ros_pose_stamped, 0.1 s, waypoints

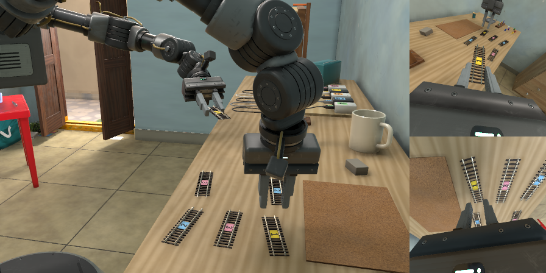R 404 -701 55, 13 22 -97, -87 49 0, 26. L 506 -313 101, -18 -91 -38, -98 19 0, 29. Camera 24 -1162 376, 45 83 -33, 88 -47 0
right_pose: {position: {x: 0.4037, y: -0.7015, z: 0.0550}, orientation: {x: -0.501, y: 0.856, z: 0.062, w: 0.110}}
right_gripper: {position: 0.0255}
left_pose: {position: {x: 0.5064, y: -0.3131, z: 0.1010}, orientation: {x: 0.529, y: -0.639, z: 0.354, w: 0.431}}
left_gripper: {position: 0.0293}

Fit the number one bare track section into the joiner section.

right_pose: {position: {x: 0.4040, y: -0.7019, z: 0.0493}, orientation: {x: -0.501, y: 0.856, z: 0.062, w: 0.110}}
right_gripper: {position: 0.0264}
left_pose: {position: {x: 0.5067, y: -0.3124, z: 0.1012}, orientation: {x: 0.528, y: -0.640, z: 0.355, w: 0.430}}
left_gripper: {position: 0.0000}
